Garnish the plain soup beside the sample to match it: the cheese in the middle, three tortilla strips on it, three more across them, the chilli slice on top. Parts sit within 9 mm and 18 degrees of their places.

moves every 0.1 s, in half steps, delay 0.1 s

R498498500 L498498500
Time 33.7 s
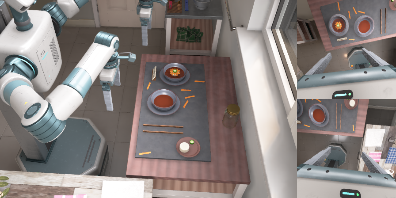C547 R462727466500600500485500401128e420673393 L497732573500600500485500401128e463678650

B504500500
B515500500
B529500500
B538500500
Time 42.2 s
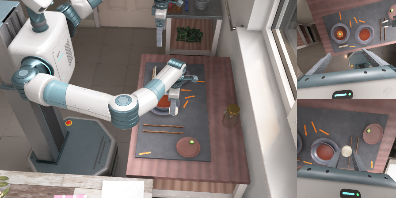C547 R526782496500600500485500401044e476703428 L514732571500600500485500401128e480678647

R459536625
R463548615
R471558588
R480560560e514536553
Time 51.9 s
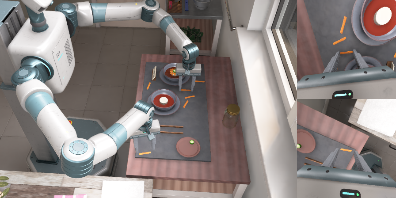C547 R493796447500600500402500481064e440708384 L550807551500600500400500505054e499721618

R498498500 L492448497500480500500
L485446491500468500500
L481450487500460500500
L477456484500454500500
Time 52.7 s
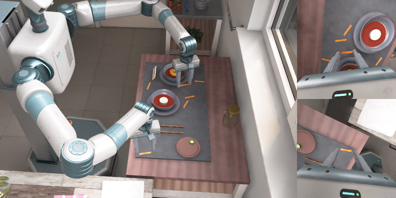C547 R493796447500600500402500481064e440709384 L545793547500600500405500469054e499713619

L460478471500454502500
L460482473500454500500
L458486471500454500500
L458488471500452500500
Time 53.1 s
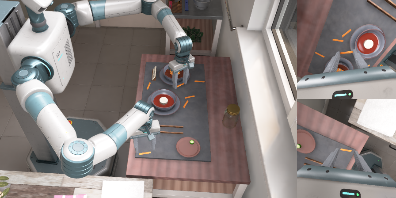C547 R493796447500600500402500481064e440708384 L538789542500600500417500444054e500711618

L458492471500452500500
L458496471500452500500e503494486
L458498469498452500500
L458502469498452502500
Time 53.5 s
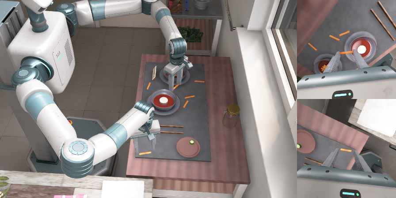C547 R493796447500600500402500481064e440708384 L532788537501600500435501424054e500710616

L458504469498452502500
L458508471500452502500
L458512473500452500500
L460518473500454500500
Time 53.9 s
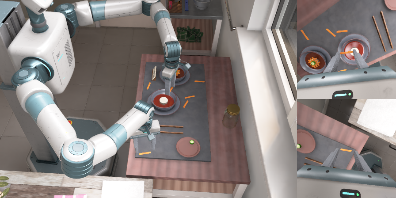C547 R493796447500600500402500481064e440709384 L525789532500600500459500409054e501710613

L464522475500456500500
L468528480500464500500
L475532484500470500500
L483528491500482500500e503512486
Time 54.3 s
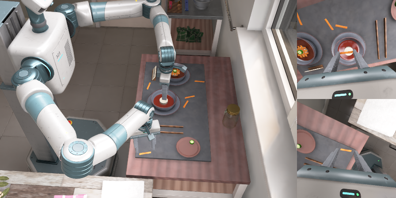C547 R493796447500600500402500481064e440709384 L519792527500600500484500401054e502712610

Re504496504 L490522495e501512488
L496512498e500508498
Le500506500
hold
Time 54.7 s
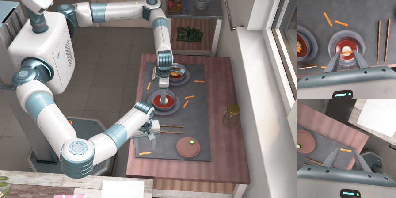C547 R493796447500600500402500481064e440708384 L517797526500600500492500400054e502714608

hold
hold
hold
hold
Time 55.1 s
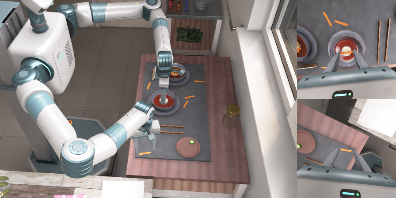C547 R493796447500600500402500481064e440708384 L517797526500600500492500400054e502714608

L500504502
L500510502
L500512502
hold
L498504500
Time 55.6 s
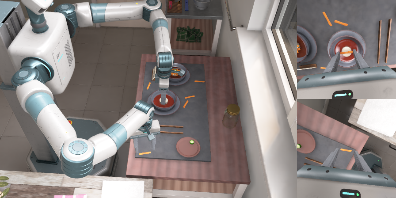C547 R493796447500600500402500481064e440708384 L517799526500600500492500400054e502715608

L498502500500498498508
hold
hold
hold
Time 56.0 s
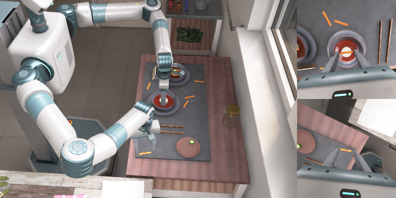C547 R493796447500600500402500481064e440708384 L517799526501600500493500400062e502715608

L498496502
L498488502
L500476502498502500500
L506464504498508500500
L515456507500516500500
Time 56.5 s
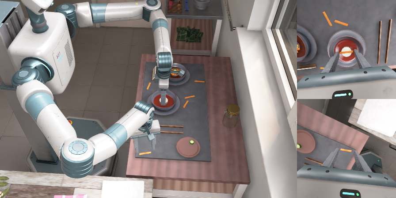C547 R493796447500600500402500481064e440708384 L517798526501600500493500400062e502715608

L523458510500526500500
L531466514500536500500
L537474517500542500500
L544480519500544500500
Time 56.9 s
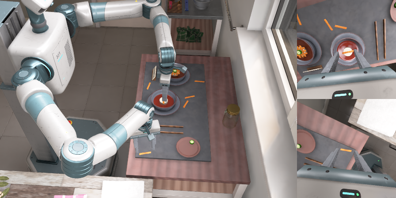C547 R493796447500600500402500481064e440708384 L520792527500600500480500402062e502711609

L546484519500546500500e500492500
L548488520500546500500
L550492520500548500500
L548496520500548500500
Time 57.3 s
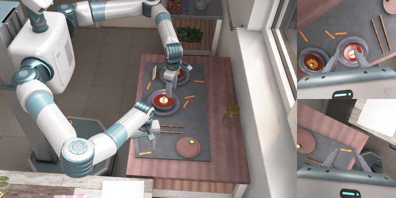C547 R493796447500600500402500481064e440708384 L528789530500600500455500411062e501710610

L548498518500548500500
L548500518500546498500
L550502518500546498500
L550504520500546498500
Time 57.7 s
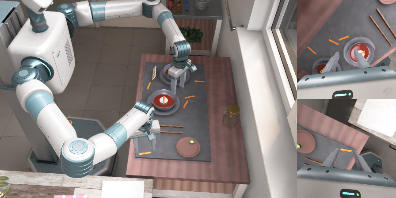C547 R493796447500600500402500481064e440708384 L537789533499600500432499427062e502711610

L548508520500546498500
L546510521500546498500e503506488
L544514519500546498500
L543516517500544500500
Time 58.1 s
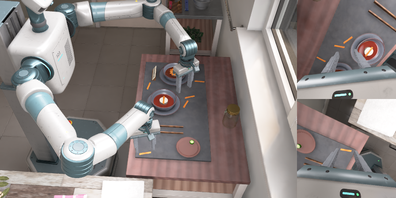C547 R493796447500600500402500481064e440708384 L545790536500600500415500447062e502712609

L537520515500538500500
L531524514500528500500
L519522511500518498500
L510518505
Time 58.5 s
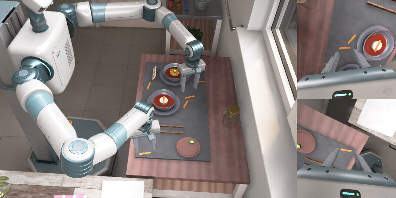C547 R493796447500600500402500481064e440708384 L552793538499600500405499468062e502714607

L502510502
hold
hold
L498500502
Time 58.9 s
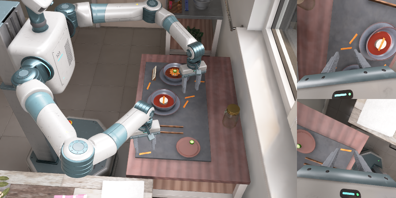C547 R493796447500600500402500481064e440708384 L553796539500600500404500472062e502716606

hold
hold
hold
L498510502
L498524504
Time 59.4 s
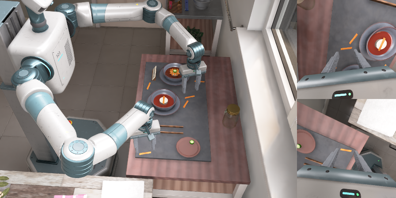C547 R493796447500600500402500481064e440708384 L553796539500600500404500472062e502716607

L498546504
L498556504
L496552504
L496538502
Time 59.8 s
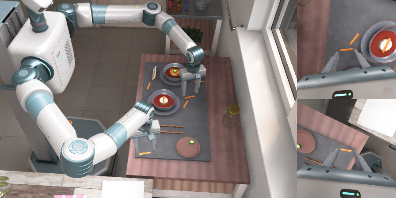C547 R493796447500600500402500481064e440708384 L553804540500600500404500472062e502720606

hold
L498506500
hold
L498500502500500500497
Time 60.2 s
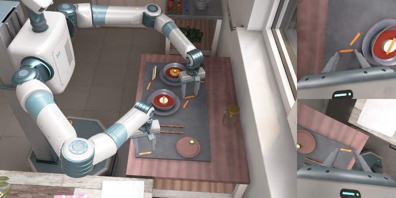C547 R493796447500600500402500481064e440708384 L553807540500600500404500472062e502723606

hold
L498500502500500500497
hold
L498500502500500500497
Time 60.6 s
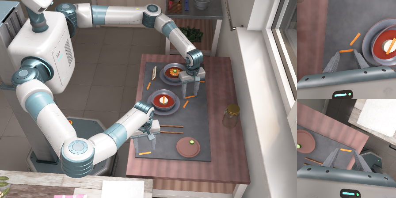C547 R493796447500600500402500481064e440708384 L553807540500600500404500472057e502723606

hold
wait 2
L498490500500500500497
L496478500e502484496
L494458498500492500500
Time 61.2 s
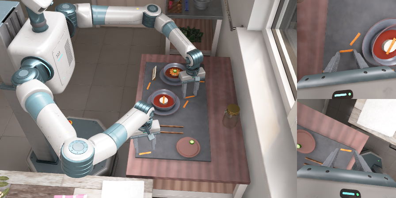C547 R493796447500600500402500481064e440708384 L553807540500600500404500472054e502723606

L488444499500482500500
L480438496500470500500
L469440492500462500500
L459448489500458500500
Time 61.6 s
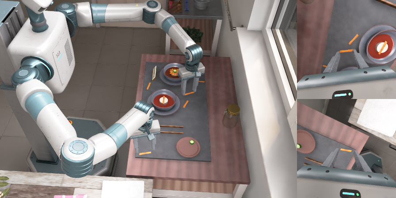C547 R493796447500600500402500481064e440708384 L551798539500600500408500462055e502717607

L453454488500454500500
L447464486500454500500e499476512
L443470484500454500500
L439476483500454502500
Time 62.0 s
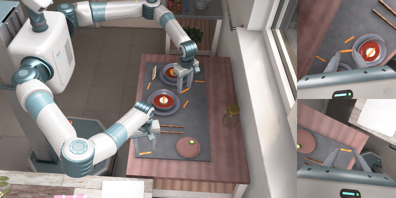C547 R493796447500600500402500481064e440708384 L544791537501600500421501439054e502713610

L436480481500454502500
L436486481498452502500
L436490481498452500500
L437496483500452500500
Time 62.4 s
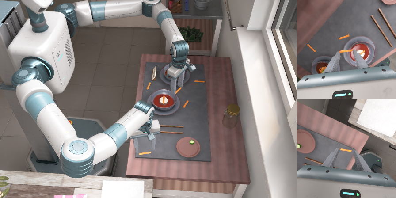C547 R493796447500600500402500481064e440708384 L533788533500600500440500420054e501710611

L434500481500454500500
L434506481500454502500e501498492
L436512481500454502500
L440518482500454502500
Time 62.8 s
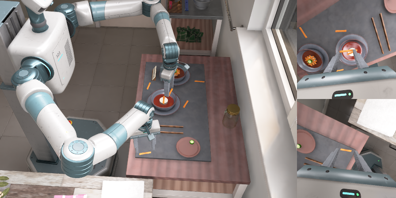C547 R493796447500600500402500481064e440708384 L523789530501600500464500407054e501710612

L445524484500458500500
L453532488498464500500
L463534491498474500500
L475530494498484500500
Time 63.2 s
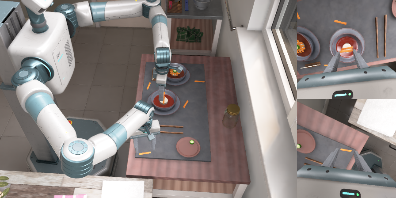C547 R493796447500600500402500481064e440708384 L514793527501600500488500401054e502711610

L486522497500492500500
L494512500
L498506502
hold
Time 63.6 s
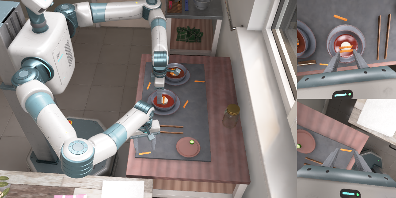C547 R493796447500600500402500481064e440708384 L512797526500600500493500400054e502714609

hold
hold
L498502502
L496508502
L496510502
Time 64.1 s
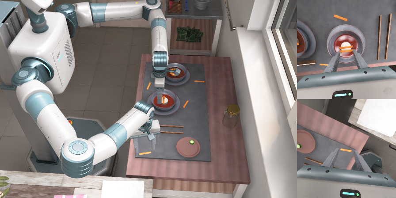C547 R493796447500600500402500481064e440708384 L512798526500600500493500400054e502714609

L496508502
hold
L498502502500500500509
hold
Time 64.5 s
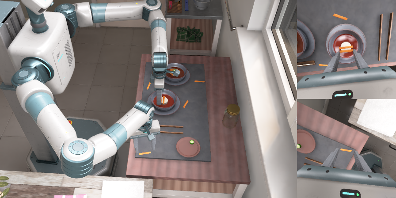C547 R493796447500600500402500481064e440708384 L512799526500600500493500400056e502716609

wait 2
L498496500
L498486500
L498472502
L497446508500504500500
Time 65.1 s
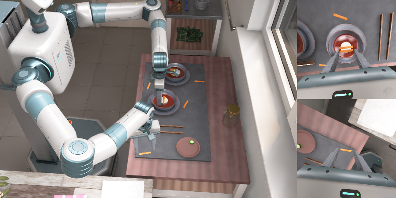C547 R493796447500600500402500481064e440708384 L512799526500600500493500400063e502715609

L493426519500508500500
L485420539500512500500e491450539
L475432562500516500500
L465462591500518500500
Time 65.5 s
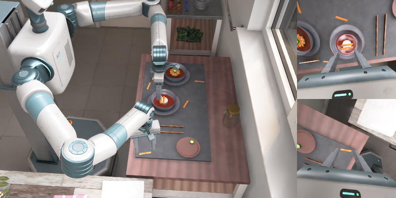C547 R493796447500600500402500481064e440708384 L511789529500600500489500401063e501710613

L458494609500520502500
L455526618500520502500
L456546614500520502500
L463552593500516500500
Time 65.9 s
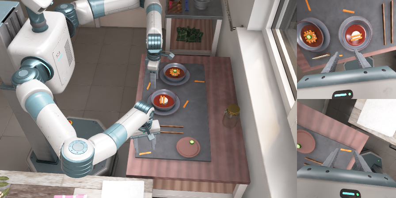C547 R493796447500600500402500481064e440708384 L505786545500600500478500402063e496707629

L473550570500512500500e470524560
L483538541
L492526523500504500500
L495514508
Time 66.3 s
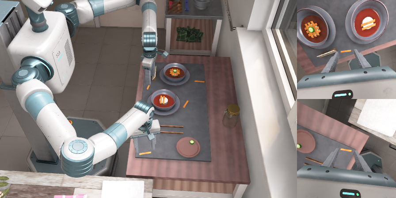C547 R493796447500600499402500481064e440708384 L500794558500600499471500404063e490712642

hold
hold
L498500500
hold
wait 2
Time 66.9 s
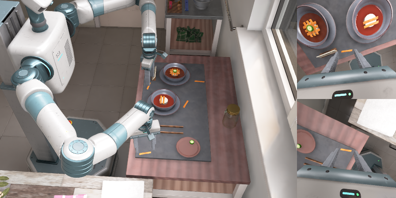C547 R493796447500600499402500481064e440708384 L499796559500600500470500405063e490713643

L498510500
L498526500
L498546500
L498556500
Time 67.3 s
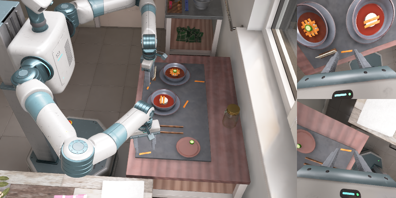C547 R493796447500600499402500481064e440708384 L499799559500600500470500405063e490714642

L498552500
L498538502
L498518500500500500500
L498506500
